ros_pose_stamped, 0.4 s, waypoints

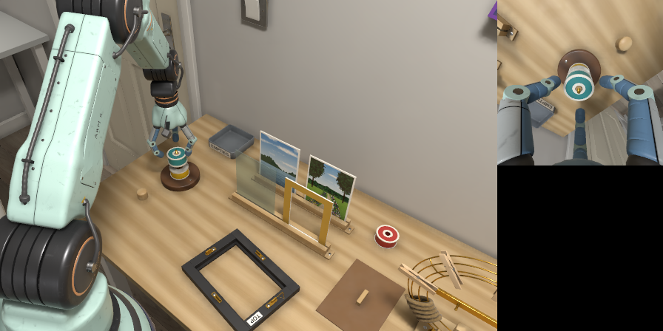R 356 392 120, -1 -1 -100, -47 88 -1, 68, tips 0 -42 146, 36 21 146, -36 21 146. Base. Camera 12 -429 841, 43 60 -67, 81 -59 -1
pose: {position: {x: 0.3562, y: 0.3916, z: 0.1198}, orientation: {x: 0.241, y: -0.970, z: 0.004, w: 0.004}}
gripper: {position: 0.0679}
thumb: {thumb_x: 0.0000, thumb_y: -0.0419, thumb_z: 0.1464}
index: {index_x: 0.0363, index_y: 0.0209, index_z: 0.1464}
middle: {middle_x: -0.0363, middle_y: 0.0211, middle_z: 0.1462}
base: {forward: 0.0000, left: 0.0000, turn_left: 0.000}

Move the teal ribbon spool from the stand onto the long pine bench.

pose: {position: {x: 0.3587, y: 0.3922, z: 0.0899}, orientation: {x: 0.201, y: -0.980, z: 0.004, w: 0.002}}
gripper: {position: 0.0687}
thumb: {thumb_x: 0.0000, thumb_y: -0.0426, thumb_z: 0.1461}
index: {index_x: 0.0365, index_y: 0.0209, index_z: 0.1464}
middle: {middle_x: -0.0373, middle_y: 0.0213, middle_z: 0.1460}
base: {forward: 0.0000, left: 0.0001, turn_left: 0.000}
